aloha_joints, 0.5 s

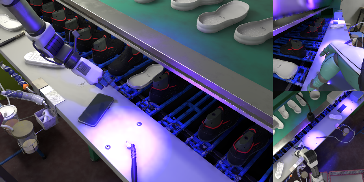R joints 74 29 17 131 62 -43 19, 487 -624 900, 38 -43 -82, -74 -67 0, 65, tips 15 -8 124, 15 101 125, 6 44 74, -10 40 66. Camera -274 -729 1552, 73 -1 -68, -1 -100 0
[1.286, 0.502, 0.305, 2.284, 1.087, -0.743, 0.325, 0.68, 0.015, -0.008, 0.124, 0.015, 0.101, 0.125, 0.006, 0.044, 0.074, -0.010, 0.040, 0.066]

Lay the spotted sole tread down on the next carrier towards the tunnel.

[1.288, 0.501, 0.304, 2.283, 1.084, -0.742, 0.325, 0.68, 0.015, -0.008, 0.124, 0.015, 0.101, 0.125, 0.006, 0.044, 0.074, -0.010, 0.040, 0.066]
